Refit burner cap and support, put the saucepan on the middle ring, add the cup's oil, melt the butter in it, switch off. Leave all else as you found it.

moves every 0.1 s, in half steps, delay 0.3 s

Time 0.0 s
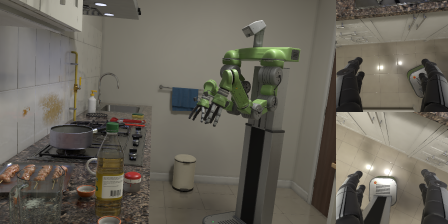C508 R558582761472594482452503588126t518426647i518574647m482574647r482426647e630563809 L559563635466594495502507600126t518574647i518426647m482426647r482574647e626550680

R502500501 L502498501
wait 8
R499500502 L502500501498500499500t500499500i500501500m500501500r500499500
R484504495502504508500t500506500i500494500m500494500r500506500 L498504492492506497500t500494500i500506500m500506500r500494500
R466508483502508516500t500512500i500489500m500489500r500511500 L496510481483512494500t500488500i500512500m500512500r500488500
R444508468504512524500t500511500i500489500m500489500r500511500 L492516468474520488500t500489500i500511500m500511500r500488500
R425504454501514534500t500509499i500490499m500490499r500510499 L491520456466526483500t500491500i500511500m500511500r500489500
R411490432494516546500t500506500i500489500m500489500r500511500 L492522440456532476500t500494500i500511500m500511500r500489500
R404472416487518553500t500505500i500489500m500489500r500511500 L494522429448536473500t500495500i500511500m500511500r500489500
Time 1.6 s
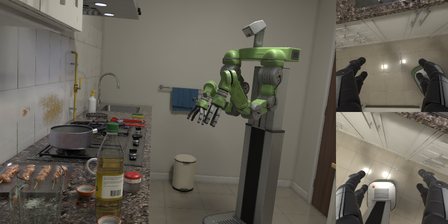C508 R550584758462591486457496590110t518437647i518563647m482563647r482437647e626567807 L558565631470594487512518598110t518563647i518437647m482437647r482563647e624551680

R409450405479514558500t500505500i500488500m500488500r500512500 L498516422444538468500t500495500i500511500m500511500r500489500
R420436403475510560500t500507500i500489498m500489498r500511498 L499506421444538466500t500493500i500504500m500504500r500496500
R435422405472504558500t500508500i500489494m500489494r500511494 L505498420444536466500t500492500i500504500m500504500r500496500
R447412408468498556500t500508500i500495496m500495496r500505496 L505494422446536465500t500492500i500503500m500503500r500497500
R460406414464494555500t500508497i500497496m500497496r500503496 L506488425446534462500t500496500i500514499m500514499r500486499
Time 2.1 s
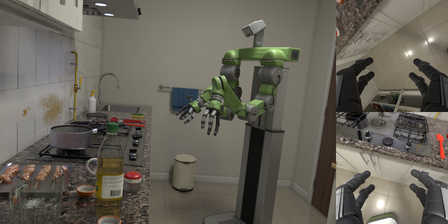C508 R524574735422561485474491596084t518447647i518546646m482546646r482454646e614574798 L556570610485586452551549571086t518553647i518452647m482452647r482548647e620554681

R473404420463488553500t500508494 L506482428446534462500t500502500i500501500m500501500r500499500
R485402431464482551500t500505501i500488497m500488497r500512497 L506474432447532461500t500501500i500501500m500501500r500499500
R495404437466480549500t500501499i500500499m500500499r500500499 L505470437445532460500t500498500i500495500m500495500r500505500
R509410446469476547500t500501497i500502500m500502500r500498500 L502468446446532458500
R518416454473472545500 L502466453448530459500
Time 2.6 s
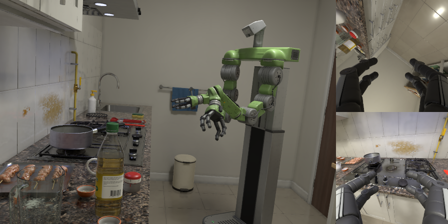C508 R514551713406516470470506595064t518459643i518539641m482539641r482461641e609576791 L557567590490562422582549528074t518548647i518458647m482458647r482541647e620558682

R527424463475468541500 L499464461448528459500
R534434470479466539500 L497462472446528458500
R541446477484464535500 L493462481447530456500
R547458483488462533500 L489462491449530457500
R550472489495460530500 L484466502448528459500
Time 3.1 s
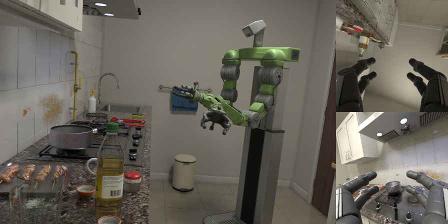C508 R518527699419470449444513582062t518460640i518539640m482539640r482461640e608578789 L557557576482525405598516485074t518545647i518455647m482455647r482544647e625563683

R555484493500460526500 L483468511448528459500
R558496499504460524500 L479472522450530460500
R560508503509460523500 L476474532448530459500
R561522506515462517500 L473478542448530459500
R559534508520462513500 L470484550450530460500
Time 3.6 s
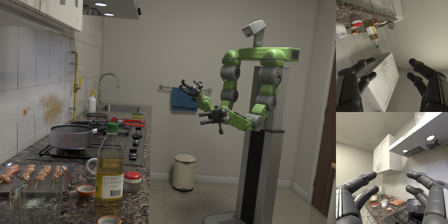C508 R534519693456448426415496553062t518460640i518539640m482539640r482461640e609579793 L551546576456488411584459464074t518545647i518455647m482455647r482545647e632568685

R558546509525464509500 L469488559450532460500
R554556512529466507500 L468492563450532460500
R550564516534470503500 L469498570451532461500e512498503
R546572518539472499500 L470506576451534461500e511504502
R539578521544476495500e507492504 L470512579450536460500e509498501
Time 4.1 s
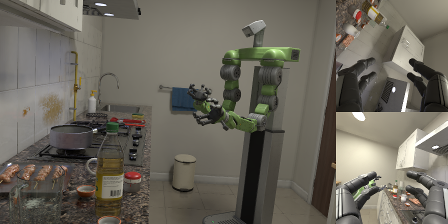C508 R549528694486460409405481523063t518460640i518539640m482539640r482461640e613578797 L542543588429475434554420472074t518545647i518455647m482455647r482545647e637567687

R535584523546480492500 L474516581450536460500
R527584527548486488500 L476524580451534458500
R520582532552490486500 L480524578451536458500
R512582536556496484500 L487528575450536456500
R505580539557502482500 L491530568450534456500
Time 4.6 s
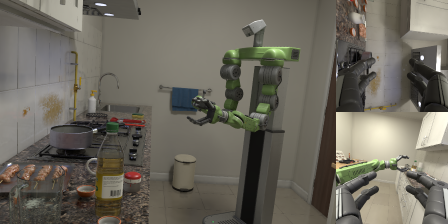C508 R561552699508501400402484492063t518460640i518539640m482539640r482461640e618577800 L532548612404487474511401509074t518545647i518455647m482455647r482545647e640565689

R496574543558510481500 L497528560450532456500
R487566546558518481500 L501524550450530456500
R478552548557526482500 L505518539450528453500
R471540548556532484500 L510508528448526452500
R464524544552540486500 L515494514447520453500
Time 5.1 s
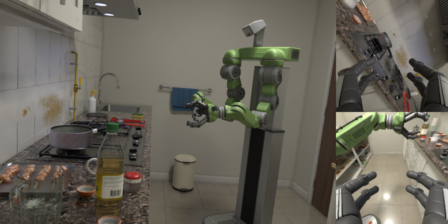C508 R561573709508545411400504493063t518460640i518539640m482539640r482461640e618575800 L530556629402519500484415550074t518545647i518455647m482455647r482545647e639563687

R458508539549548491500 L517480504446516455500
R456486531540554497500 L517462496448512459500
R457472522531556501500 L515446491452506464500
R464462512520550506500 L514438490458502470500
R472458503512542508500 L510440492466498478500
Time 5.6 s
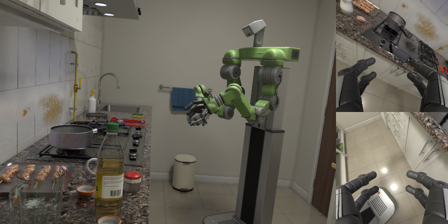C508 R549581722486583446408510539063t518460640i518539640m482539640r482461640e611569796 L534556633421561496469466589074t518545647i518455647m482455647r482545647e632553684

R481464500506532506500 L508450495475498486500
R488474500501522506500 L506464499484498492500
R496486499 L503482499
L502494501498500499500
R502498501502500501500
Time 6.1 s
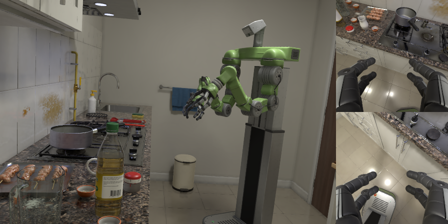C508 R542573724467587463427501568063t518460640i518539640m482539640r482461640e606565791 L537543630433571477465498594074t518545647i518455647m482455647r482545647e626546683

hold
R502500501500500500500
hold
hold
L502498504
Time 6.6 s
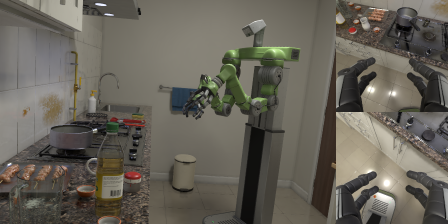C508 R541571724465587464429500570063t518460640i518539640m482539640r482461640e606564790 L537542630434571475465500594074t518545647i518455647m482455647r482545647e625545683

R502500504 L504496505
hold
hold
hold
B501500499
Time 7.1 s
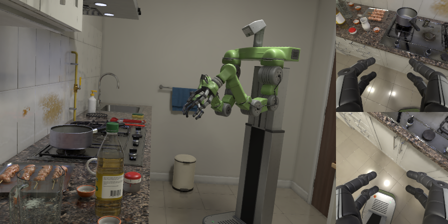C508 R541572724465587464429500570063t518460640i518539640m482539640r482461640e606565790 L537541630434571475465500594074t518545647i518455647m482455647r482545647e625545683

B506502497
B512504494
B519506491
L495504497500500500500 B525507488
B531509485
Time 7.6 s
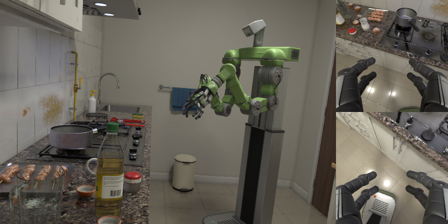C508 R540571724465586464429500570063t518460640i518539640m482539640r482461640e605565789 L536541630434571476465500594074t518545647i518455647m482455647r482545647e624545683

B536510482
R500500500 L500500500 B541512480
B545513478
B549514476
B552514474
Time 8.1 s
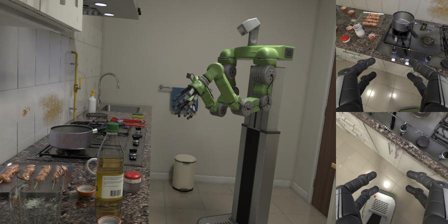C508 R525572719463587466433500574063t518460640i518539640m482539640r482461640e595565782 L515541626432571479471500596074t518545647i518455647m482455647r482545647e609545674

B556515473
B558516472
B559516471
B559516471
B558516471
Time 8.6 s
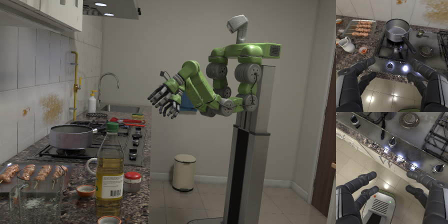C508 R499571712460587470440500580063t518460640i518539640m482539640r482461640e575565769 L481541620431571486480500598074t518545647i518455647m482455647r482545647e579545661

B557516472
B556515472
B554515474
B550514475
B546513477
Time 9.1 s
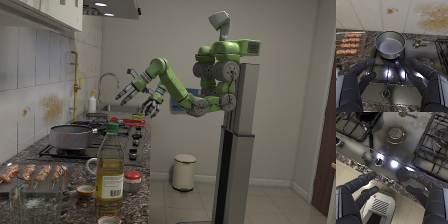C508 R469572708457587475450500586063t518460640i518539640m482539640r482461640e551565756 L440541619430571494491500600074t518545647i518455647m482455647r482545647e543545648

B542512479
B538511481
B533509484
B527508487
B521506490
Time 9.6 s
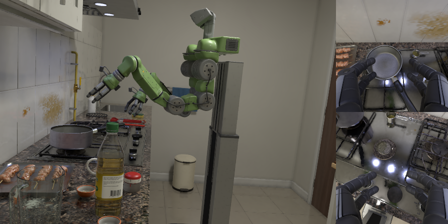C508 R442572708455587479458500591063t518460640i518539640m482539640r482461640e527565747 L405542622429571500500500600074t518545647i518455647m482455647r482545647e507546640

B514504493
B508502496
hold
hold
hold
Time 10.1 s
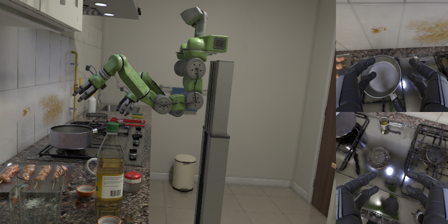C508 R433572708454587481461500592063t518460640i518539640m482539640r482461640e519565744 L392542623430571503504500600074t518545647i518455647m482455647r482545647e496546639

hold
hold
hold
hold
hold
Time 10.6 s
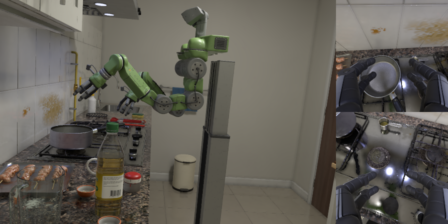C508 R433571708454587481461500592063t518460640i518539640m482539640r482461640e518565744 L393541624429571503504500600074t518545647i518455647m482455647r482545647e495545638

L506496502
hold
hold
R509508504503500495500
R522520507505500489500
